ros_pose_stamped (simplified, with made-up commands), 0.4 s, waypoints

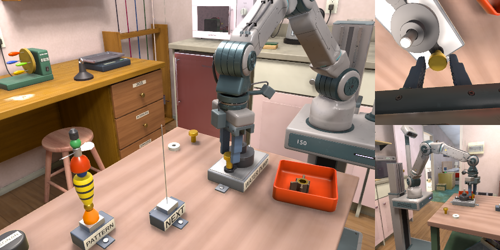R 621 -144 1041, 1 -1 -100, 56 83 0, 38. Base. Camera 1187 113 1395, -76 -50 -41, -54 84 -3
pose: {position: {x: 0.6209, y: -0.1437, z: 1.0406}, orientation: {x: 0.294, y: 0.956, z: -0.004, w: 0.007}}
gripper: {position: 0.0377}
base: {forward: 0.0000, left: 0.0000, turn_left: 0.000}

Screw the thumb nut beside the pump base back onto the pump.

pose: {position: {x: 0.6206, y: -0.1440, z: 1.0403}, orientation: {x: 0.242, y: 0.970, z: -0.003, w: 0.008}}
gripper: {position: 0.0000}
base: {forward: -0.0002, left: 0.0000, turn_left: 0.000}
